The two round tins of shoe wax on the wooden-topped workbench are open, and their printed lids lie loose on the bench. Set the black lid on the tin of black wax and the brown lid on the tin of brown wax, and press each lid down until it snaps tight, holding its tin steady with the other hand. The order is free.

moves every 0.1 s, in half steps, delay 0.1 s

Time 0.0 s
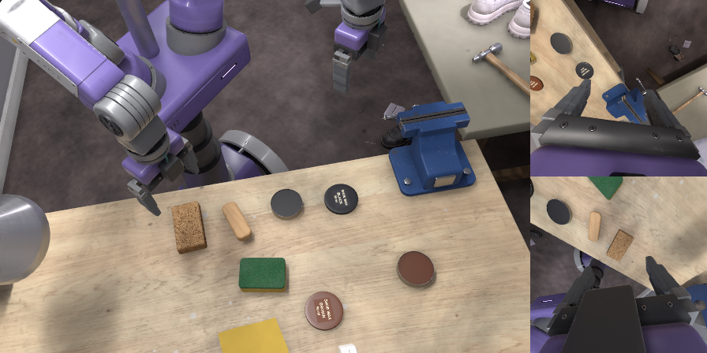C558 R442675351500600500441500420094e387585392 L529667409500600500559500580094e489595471

hold
R508506503498498496500 L498508490494488511500
R523514508496498491500 L496518476485472526500
R539524514492496486500 L497526467478462535500
R547536517490492482500 L496528465475458539500
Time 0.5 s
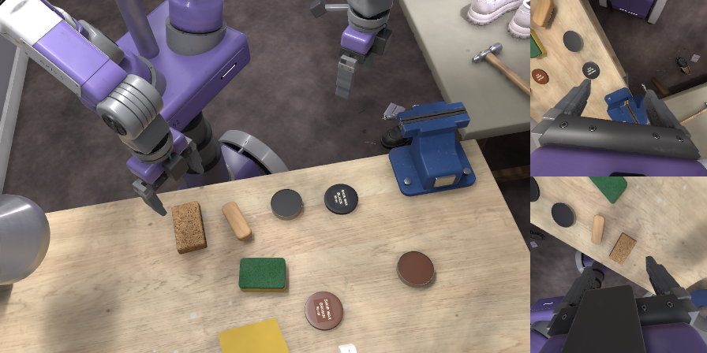C558 R446679353506600497442501419094e388585392 L528671405484598489543517589094e494599470

R552544519489492479500 L496528465475458539500
R556548519485492476500 L496528465475458539500
R559550520484492474500 L498526464475458539500
R559550520484490474500 L499526468475458539500
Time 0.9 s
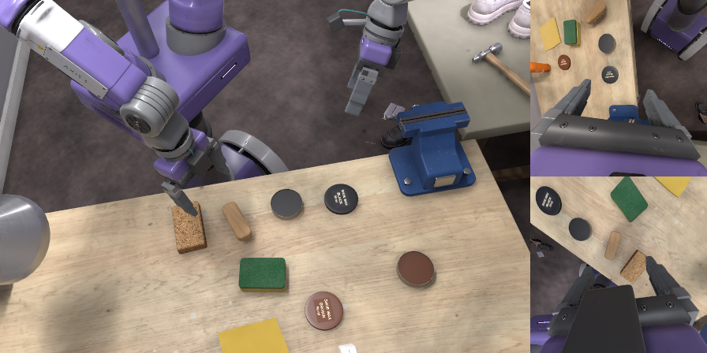C558 R457688357521597489447502415094e390585390 L527676398466588467509538592094e499604472

R550542520488492477500 L499522472479464533500
R537530515492494482500 L500516480484474524500
R526524510494496487500 L499510483488480518500
R525524509493496488500 L502510484490480517500
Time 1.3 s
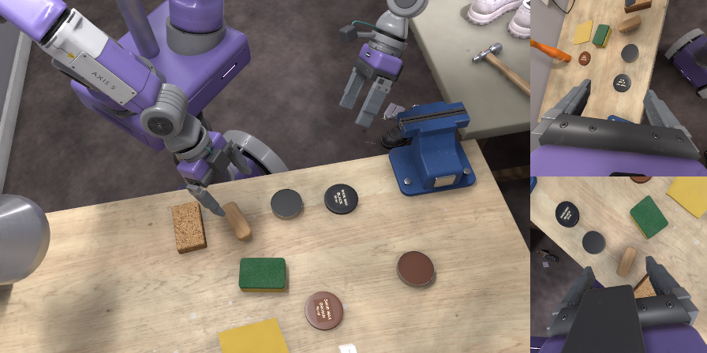C558 R467696360536592483452503412094e397586388 L527680392458573446478549584094e505609476

R526528515495496489500 L502512484490482517500
R524526520499494492500 L502512488489484516500
R522516510496496491500e583498560 L502510490491484515500
R522508501491498489500e570504551 L502508488491484515500
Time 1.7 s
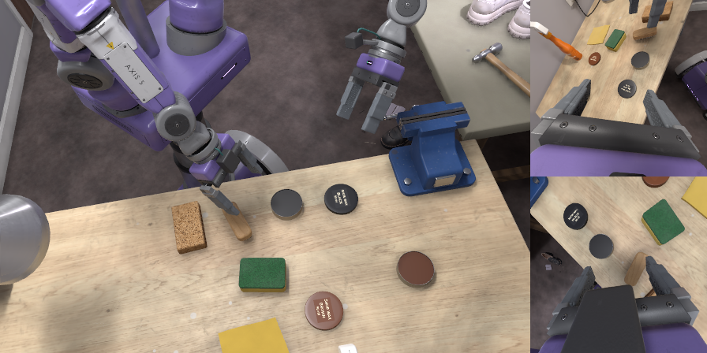C558 R473702364545588482456504410094e416586398 L528683389458562434458551575094e509613478

R520512500492498491500e563512540 L501508487490484513500
R521518504494498492500 L501510487491484515500
R531526511492496486500 L503514481487478521500
R542534517489494481500 L504518474480466530500
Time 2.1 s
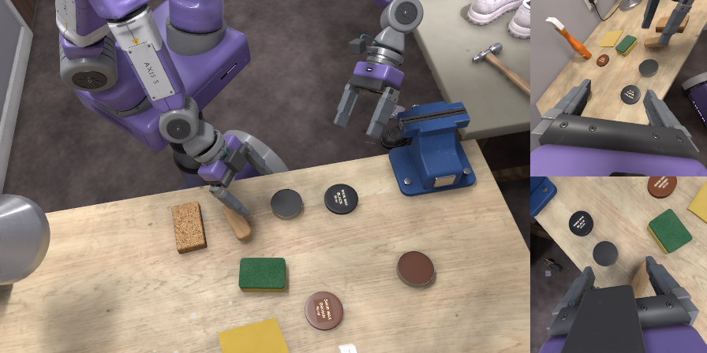C558 R478706365553582478458502409094e432590407 L528685385461551424442550564094e512617481

R547536517489494481500 L507522471477460538500
R542532517490494482500 L511524469475458539500
R532522513492494486500 L511524469475458539500
R522514510493496490500 L510524472475458539500
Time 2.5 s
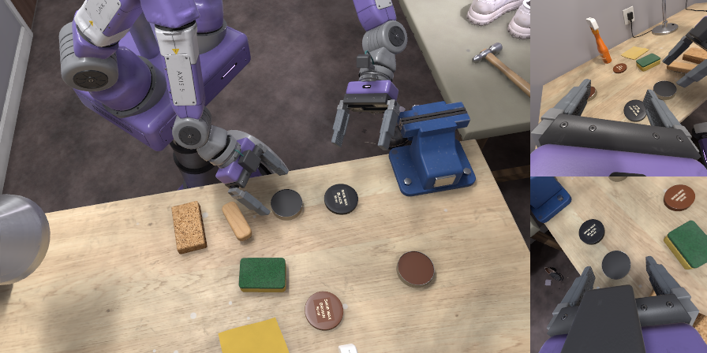C558 R487713368564573475463500407094e448601413 L530690378476527407413537533094e520630488

R514508507 L510524472477458538500
L512524473477458538500
R500500500499500498500 L512522473475458539500e515624524
L512520473476460536500e506594498
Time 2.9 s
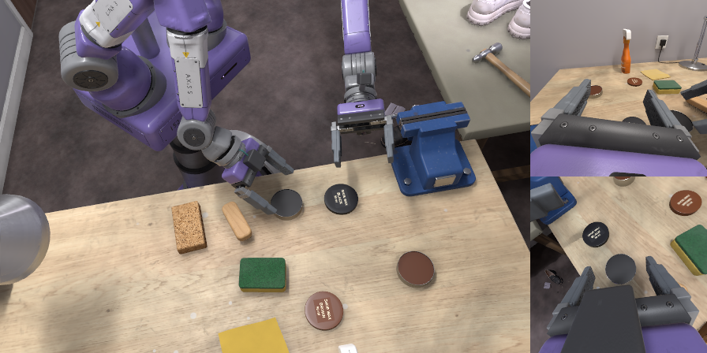C558 R489714369566571474463500407094e450603414 L532695373498508400401515503094e524649495

Re501502502 L509514481484470524500e501554487
L505508491
L502500499
L500502500500500500500
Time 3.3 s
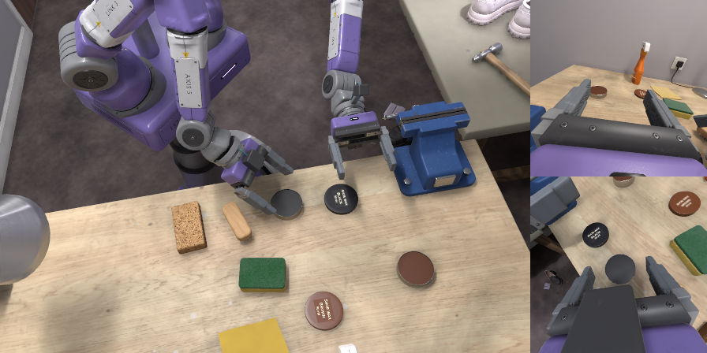C558 R489714369566570474463500407094e451603414 L534698370515500401401500485094e525662494

hold
hold
hold
R508522499
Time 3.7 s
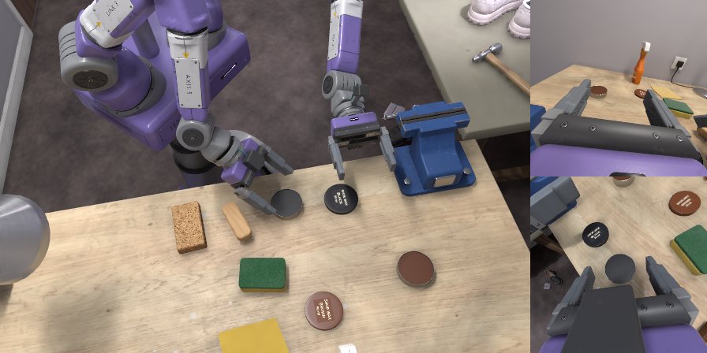C558 R489714369566570474463500407094e451603414 L534697370515500401401500485094e525662494

R514542496
R517548495
R515544496 L500500500
R511532495e523534499
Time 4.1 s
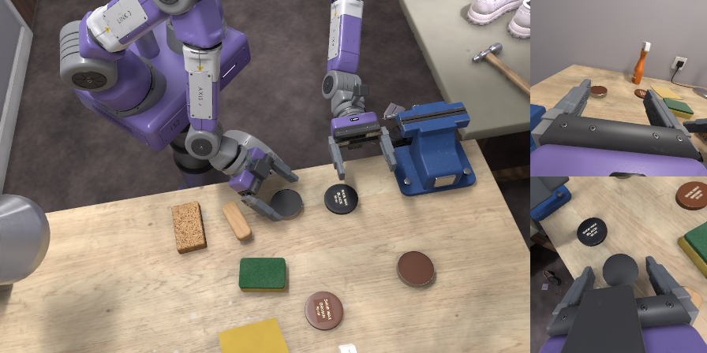C558 R492722368566570474463500407094e456610413 L534698370515500401401500485094e525662494

R507520497e515522500
Re506510499
R500502500
hold
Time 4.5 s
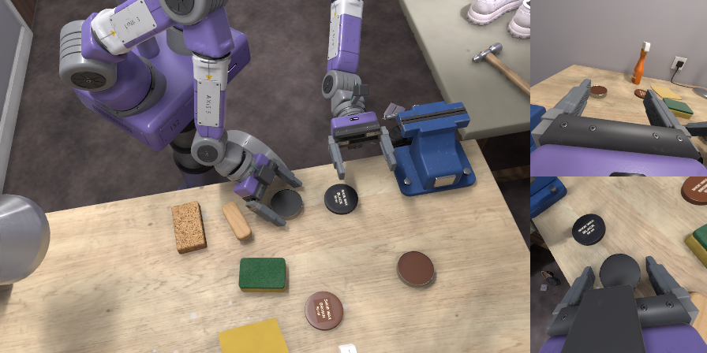C558 R493726368566570474463500407094e460616412 L534697370515500401401500485094e525662494

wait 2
R500500500500500500460
R500500500500500500460
R500500500500500500460
R500500500500500500460
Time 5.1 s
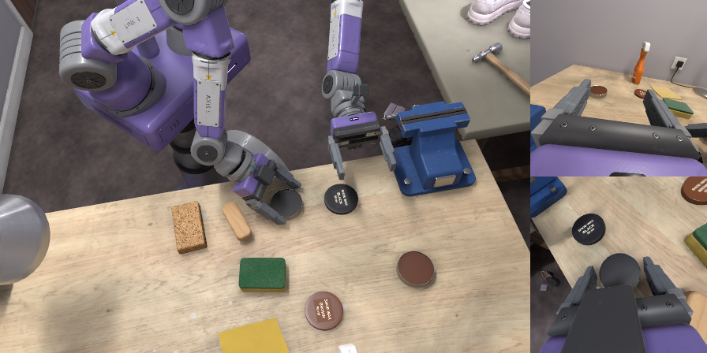C558 R493726368566570474463500407071e460616412 L534697370515500401401500485094e525662494

R500500500500500500460
R500500500500500500490
R502482499500498500490
R502450499500498500490
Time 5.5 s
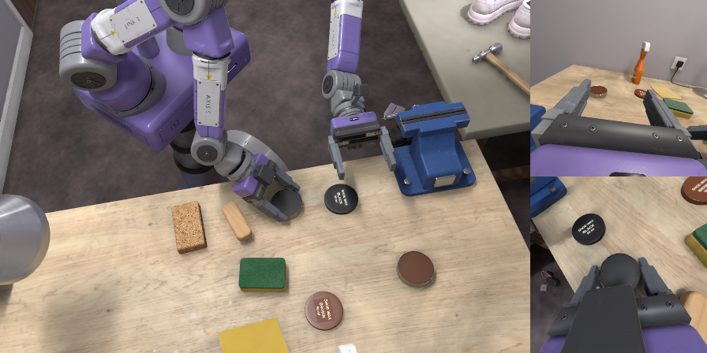C558 R493726368566571474463500407071e460616412 L534697370515500401401500485094e525662494

R507422501500492500500e442426501
R516404506500482500500e421414493
R525398507501476502500e407416481
R534398507503474501500e403428472
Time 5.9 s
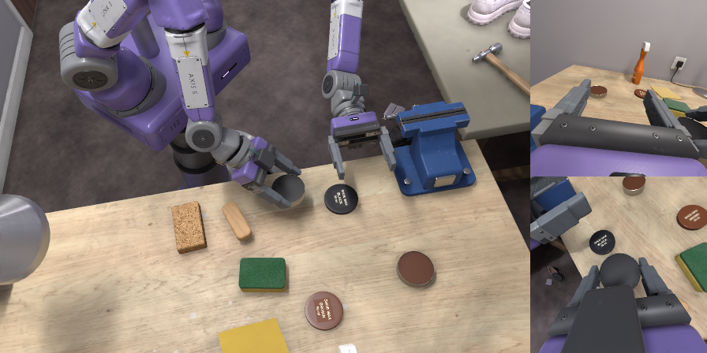C558 R496708369568571480472500404071e448601412 L534697370515500401401500485094e525662494

R544404507502474499500
R556412509500474500500
R570422507500474500500e458486472
R586436507499474498500
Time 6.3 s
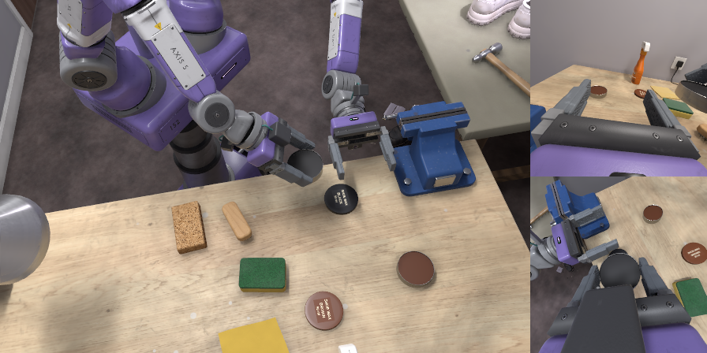C558 R509685370570571496494500400071e427588404 L534697370515500401401500485094e525662494

R595460509499474498500
R601486513500476500500
R592516511500480500500
R571546509500488500500
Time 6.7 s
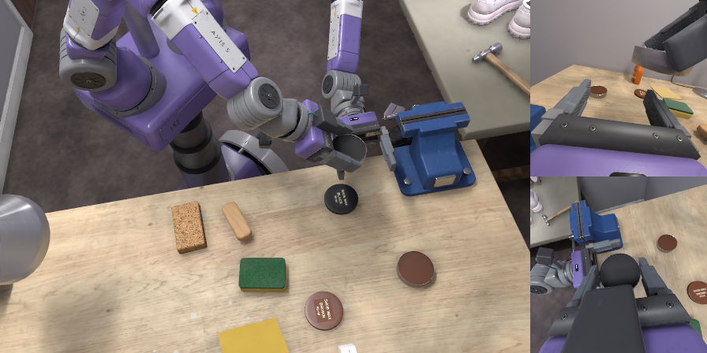C558 R530682372570571509512500401071e440596404 L534697370515500401401500485094e525662494

R546558506
R519550503499498498500
R502534499
hold
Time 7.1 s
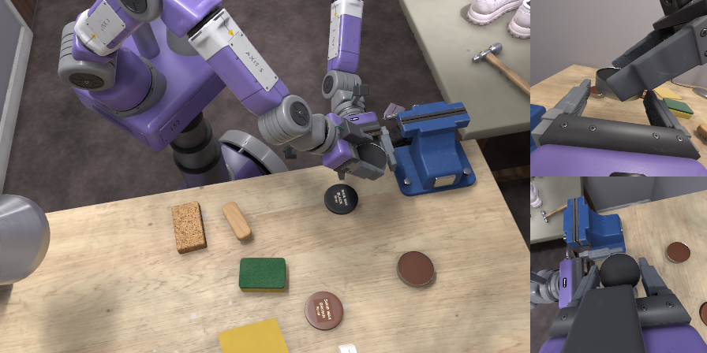C558 R536691373570571510515500401071e447603402 L534698370515500401401500485094e525662494

hold
R499500503
hold
hold
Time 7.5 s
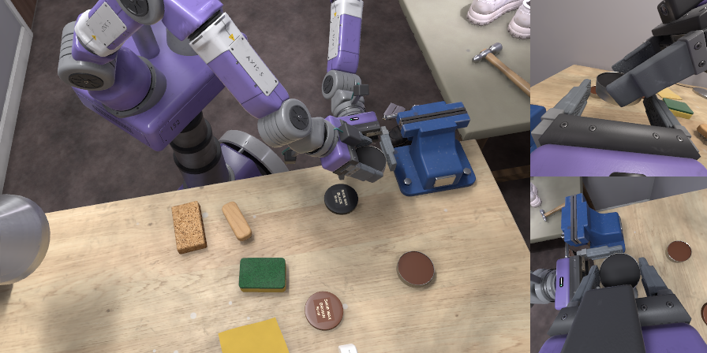C558 R536692373570571510515500401071e447604402 L534697370515500401401500485094e525662494

hold
L500500500500500500460
L500500500500500500460
L500500500500500500460
L500500500500500500460
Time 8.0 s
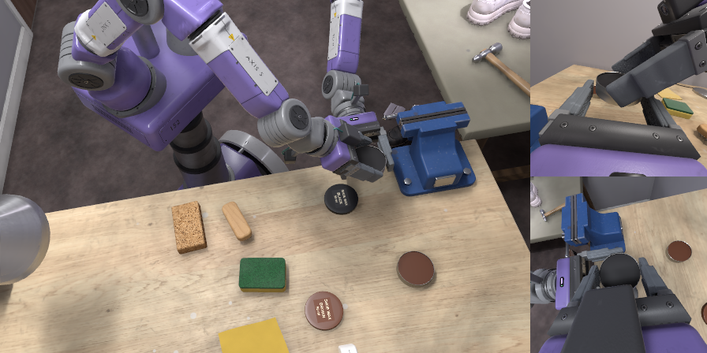C558 R536692373570571510515500401071e447604402 L534697370515500401401500485071e525662494

L498500501500500500460
L498500501500500500490
R502500499500500500512 L500500500500500500490
L500500500500500500490
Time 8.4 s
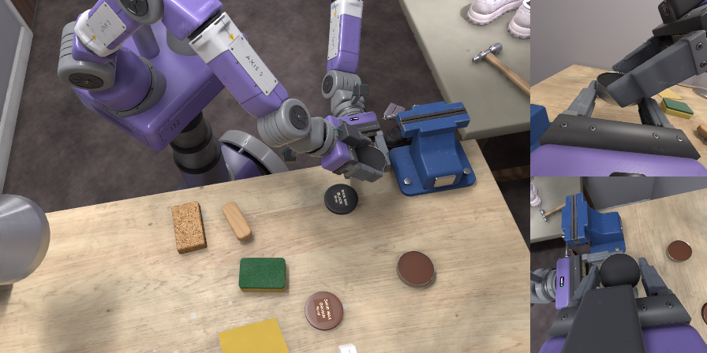C558 R536692373570571510515500401071e447604402 L534698370515500401401500485070e525662494

hold
hold
hold
hold
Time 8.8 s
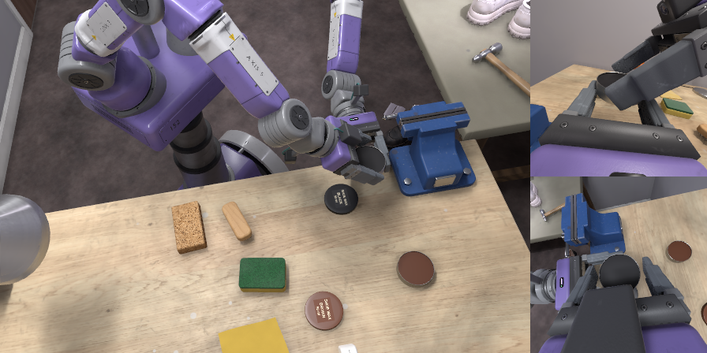C558 R536692373570571510515500401083e447604402 L534698370515500401401500485070e525662494

R499484498500500500511
R500452496
R496424486500498500500
R492410475500494500500
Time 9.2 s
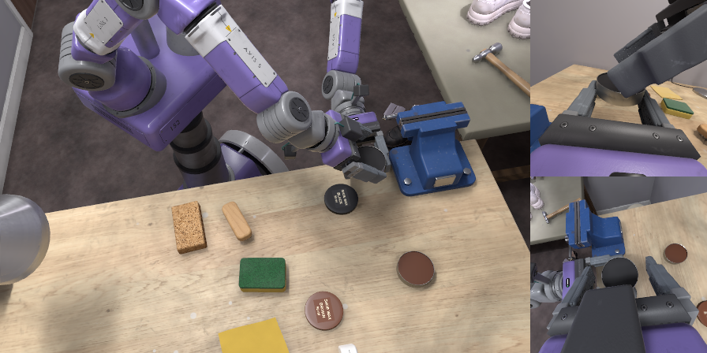C558 R536683372570571511516500401094e444600403 L534698370515500401401500485070e525662494

R479412466500490500500
R463418459500490500500
R443442459500490500500
R425482463500490500500
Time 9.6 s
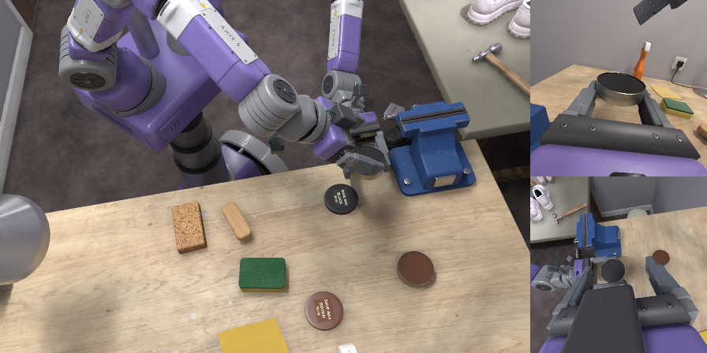C558 R530667365569571515522499402094e439596402 L534698370515500401401500485070e525662494

R424528474503490501500
R439566489503490501500
R463590505500490500500
R480600515498490501500
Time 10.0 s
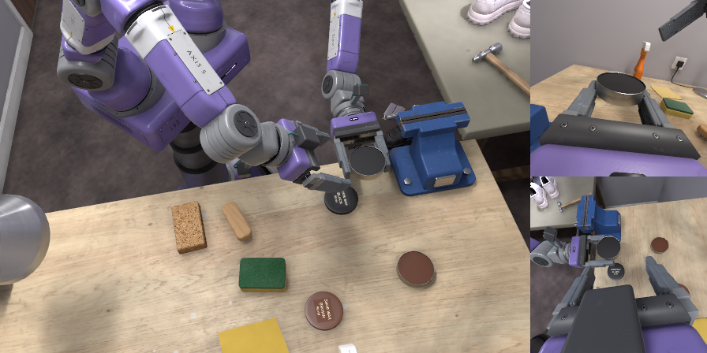C558 R515675360568571521529500404094e432594396 L534698370515500401401500485070e525662494

R496602521500490500500
R506602524500490500500
R514598527500490500500
R522592530500492500500
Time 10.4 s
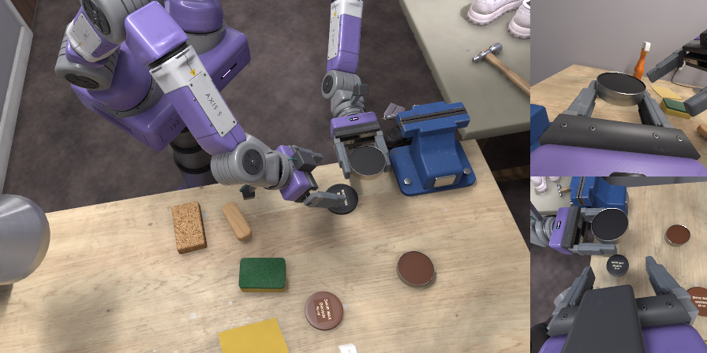C558 R514698365566571526537500407094e438602390 L534698370515500401401500485070e525662494

R524580525500494500500
R519562520e536542498
R514536512
R505514507
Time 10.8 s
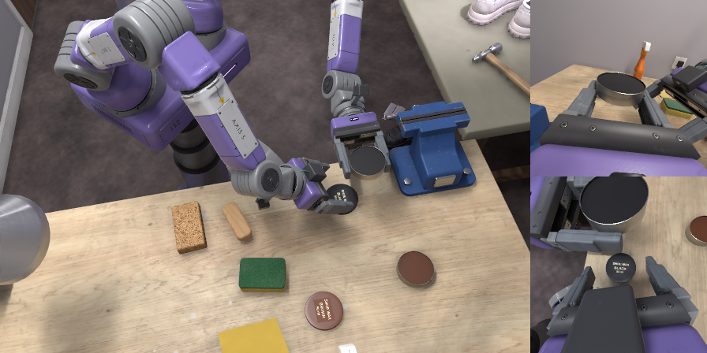C558 R519714370565571529540500408094e447613387 L534698370515500401401500485070e525662494

hold
hold
hold
hold
R508522503
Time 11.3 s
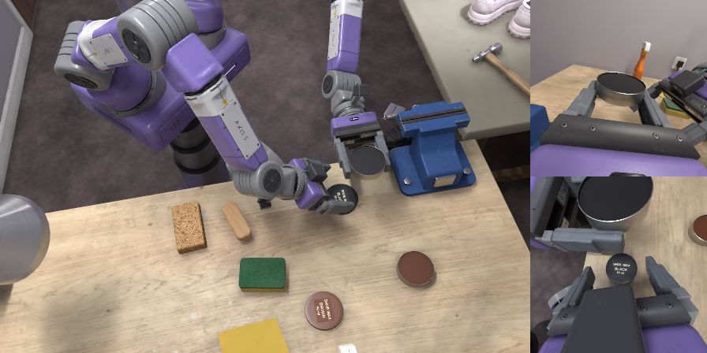C558 R519714371565571528540500408094e449614387 L534698370515500401401500485070e525662494

R515544504
R518550505
R516544506
R511532506
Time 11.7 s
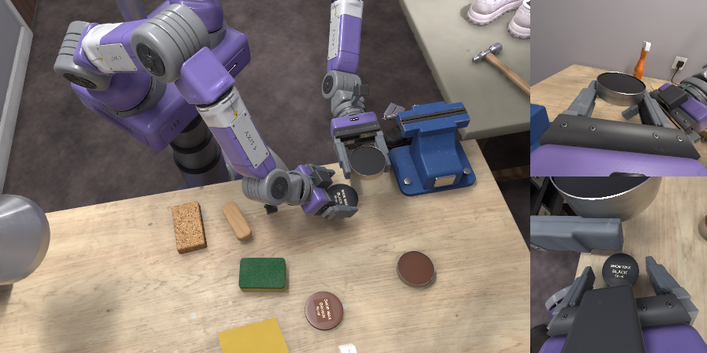C558 R522723372565571529540500408094e452620386 L534698370515500401401500485070e525662494

R508520503
hold
R500504500
hold
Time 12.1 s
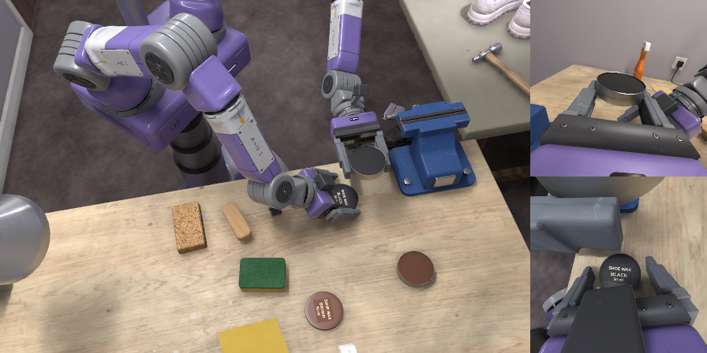C558 R524727372565571528540500408094e454624385 L534698370515500401401500485070e525662494

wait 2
R500498500500500500460
R500498500500500500460
R500500500500500500460
hold
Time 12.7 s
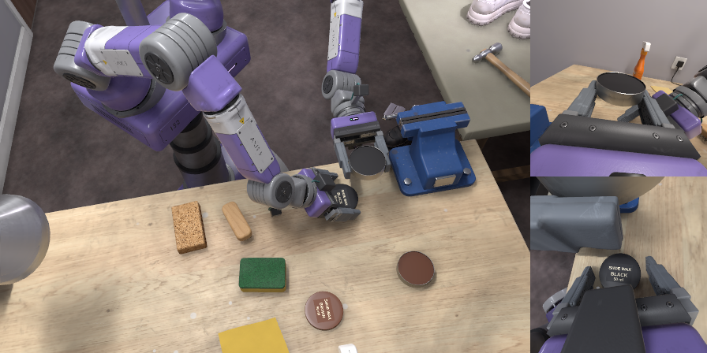C558 R524727372565571528540500408094e454624385 L534698370515500401401500485070e525662494

R500500500500500500460
R500500500500500500460
R500500500500500500490
R500500500500500500490
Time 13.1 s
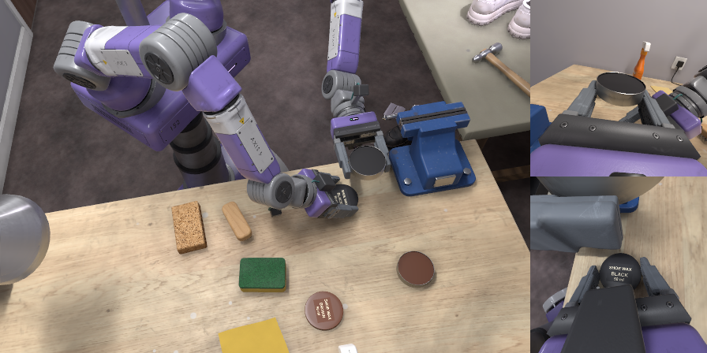C558 R524727372565571528540500408075e454624385 L534698370515500401401500485070e525662494

R501492493500500500490
R505476476
R513464453498504501500
R519462429499508503500
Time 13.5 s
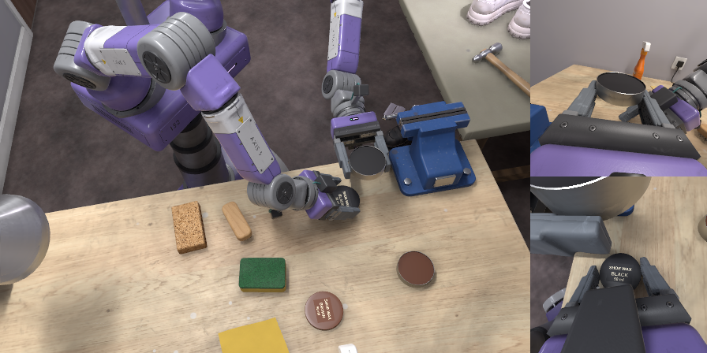C558 R525723369565571528540500408075e454623385 L534698370515500401401500485070e525662494

R524456418500508504500
R523446423500510504500
R525432437499510503500
R527420451499510503500
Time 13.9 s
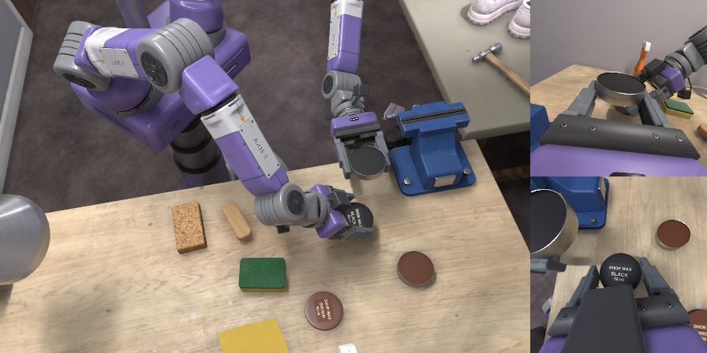C558 R530710350565573523532501405075e453624384 L534698370515500401401500485070e525662494

R526414465497510503500
R524408481497510503500
R522408501499510503500
R520412522499510503500
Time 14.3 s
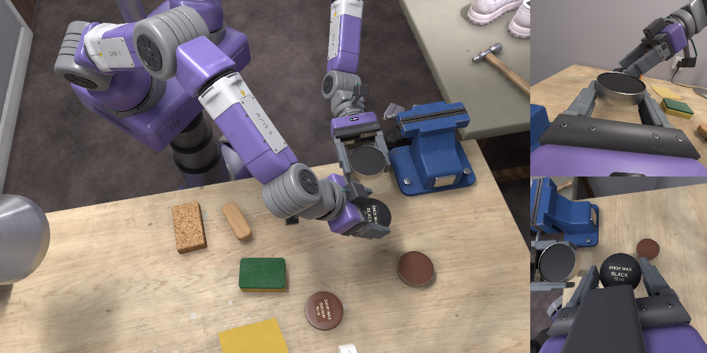C558 R536691346564575517525500403075e452618388 L534698370515500401401500485070e525662494

R515426546500510504500
R508450570500510504500
R504478585499510503500
R497506589499508503500
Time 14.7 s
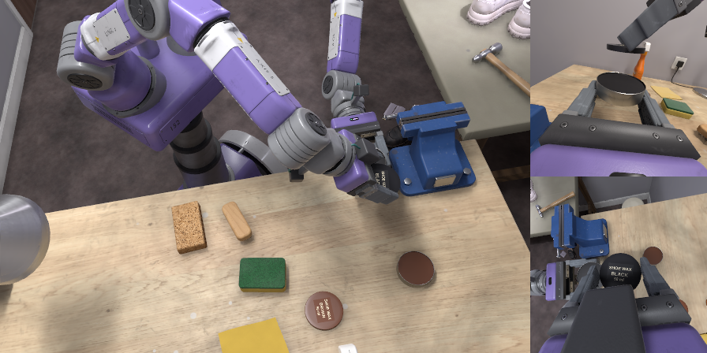C558 R538679357563576512518500402075e451610398 L534698370515500401401500485070e525662494

R493520575499506503500
R494524557
R495518535501500502500
R497508514
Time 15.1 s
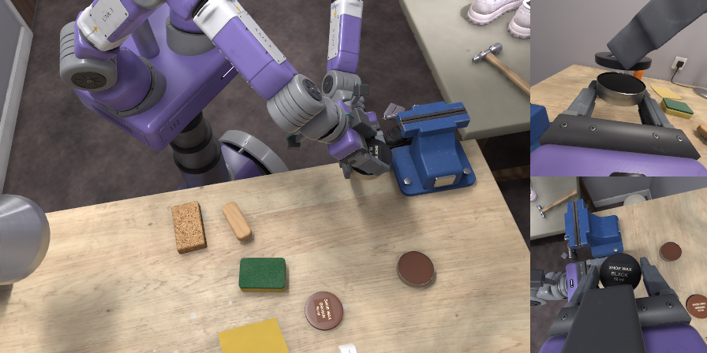C558 R537683372563577509515500401075e449603409 L534698370515500401401500485070e525662494

hold
hold
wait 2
R500514500
R500526500
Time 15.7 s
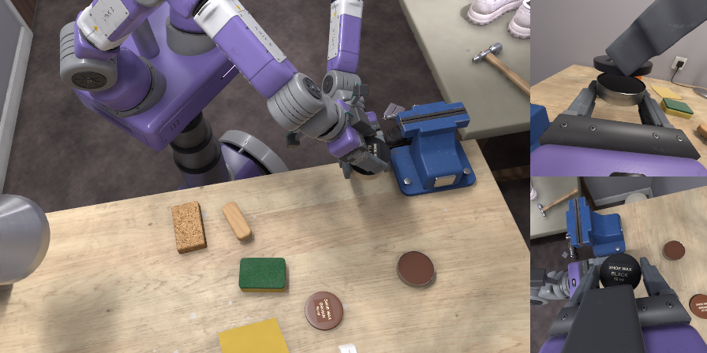C558 R537683373562578510515500401075e449603410 L534698370515500401401500485070e525662494

R500524500
R498514501
R494508501
R493504499499500498500
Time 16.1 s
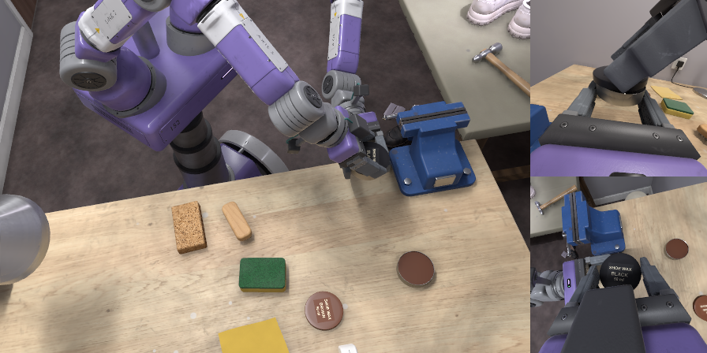C558 R536688373562578510515500401075e450604408 L534698370515500401401500485070e525662494

R495502498502500488500
R496506500504500479500
R499512498
R502518499500500496500
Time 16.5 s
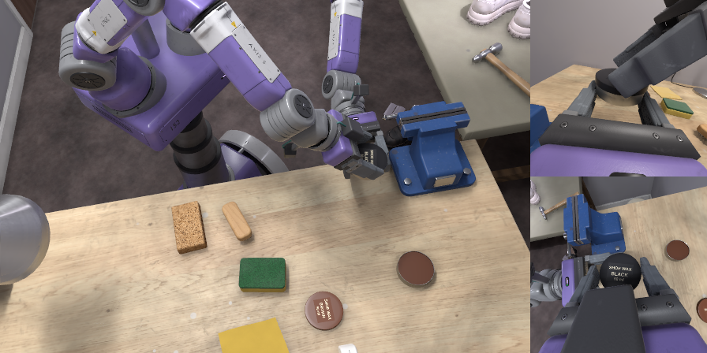C558 R535690373570571511515500401075e447603403 L534698370515500401401500485070e525662494

R503524501
R500530500
R497526499
R498520496
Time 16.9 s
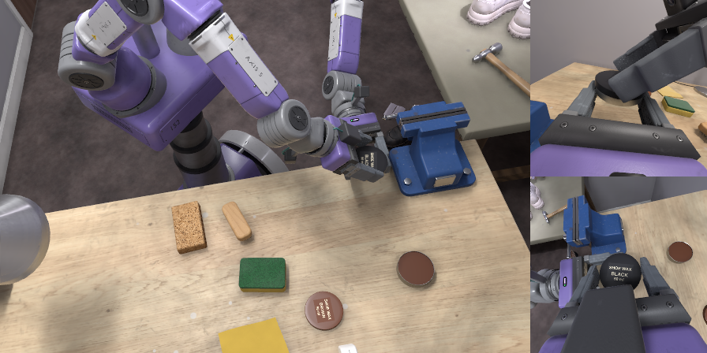C558 R536692374571570511515501401075e447604401 L534699370515502401401500485070e525662494

hold
hold
hold
R498502496
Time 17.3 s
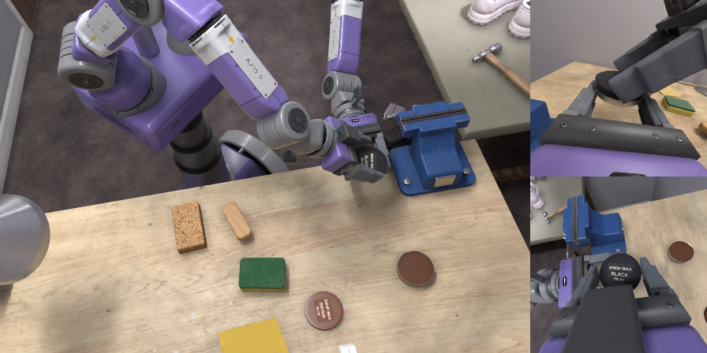C558 R536692373571569511515501401075e447604401 L534700370515502401401500485070e525662494

R499490498 L497482497495502498513
R499490498
R500498500 L498494501
hold
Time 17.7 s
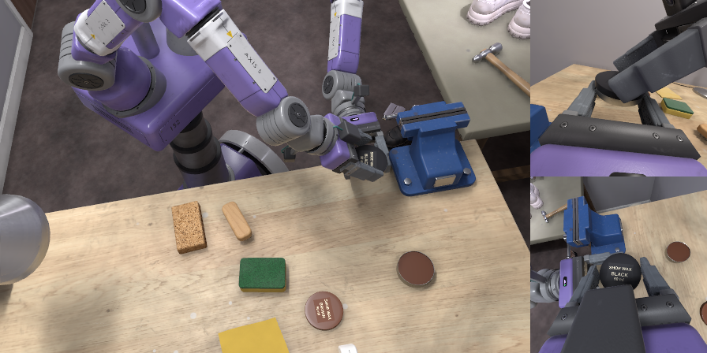C558 R536690373570570510515500401075e447603402 L534698370515500401401500485070e525662494

hold
hold
R498494501 L501502502500500500511
R494472501
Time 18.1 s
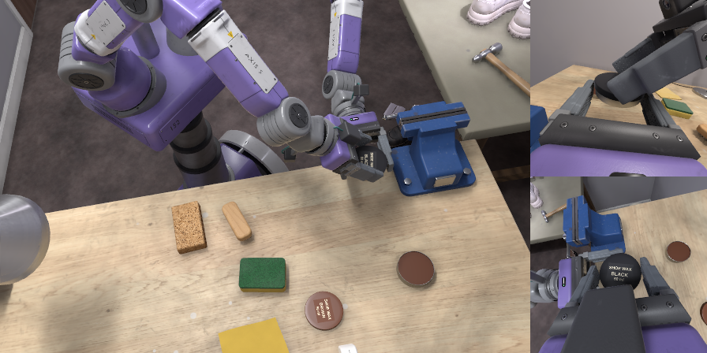C558 R535690373570571511515500401075e447603402 L534697370515500401401500485094e525662494

R482450499500502500500
R450446495500512500500
R421454493500522500500
R405478491500526500500
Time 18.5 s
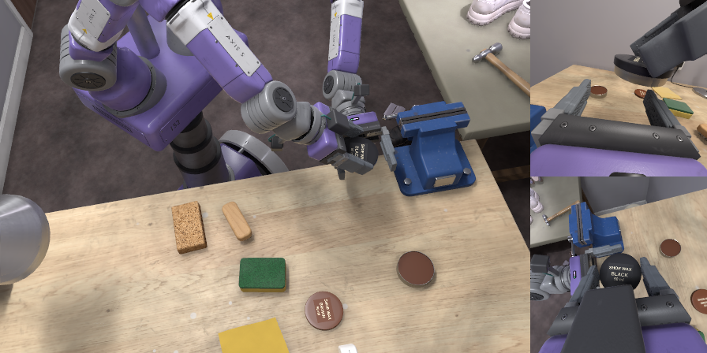C558 R525680372571570504506500400075e435593405 L534698370514500401401500486094e525662494

R399508489500526500500e430460495
R406540490500524500500e458478498
R415564491501524502500e499496513
R430582493501526502500e544514531 L500500500
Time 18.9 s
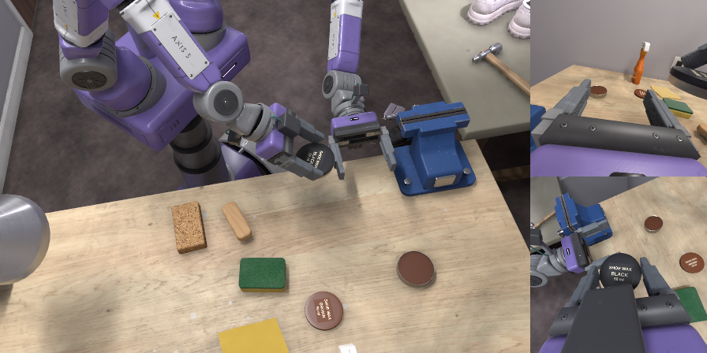C558 R505687370571570491487500401075e427588405 L534698370515500401401500485094e525662494

R444590491501526502500e576534539
R457596490500526500500e595554538
R468598492500526500500
R477598492498520501500
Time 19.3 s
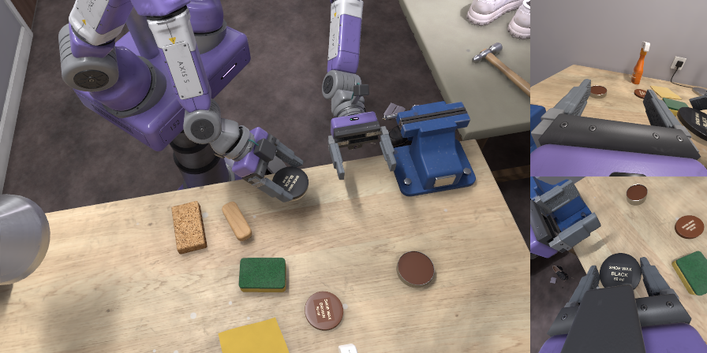C558 R495708368567571477468501405075e446599413 L534697370515500401401500485094e525662494

R486592497498510501500
R493570499
R498544501e533544497
R498520501e518524501
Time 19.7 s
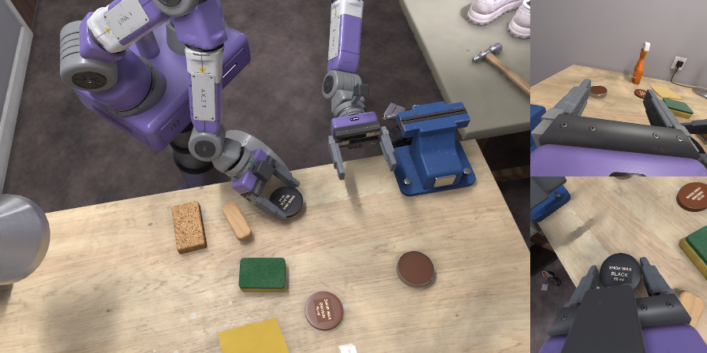C558 R493723368566571474463500407075e458613412 L534697370515500401401500485094e525662494

Re505508502
R498504501
hold
hold
R500500500500500500500
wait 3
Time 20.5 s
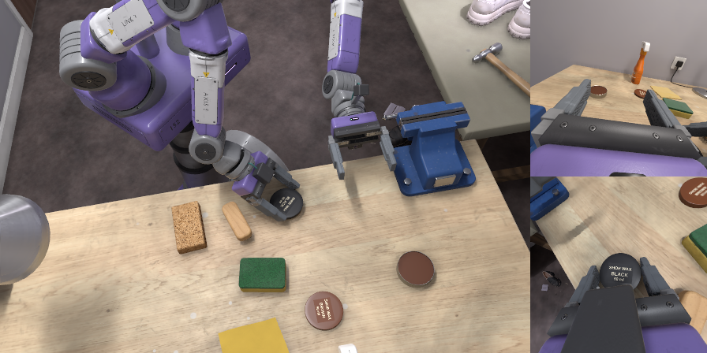C558 R493724368566570474463500407075e459614413 L534697370515500401401500485094e525662494

R500500500500500500512
hold
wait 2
R502492495500500500507
R505470482
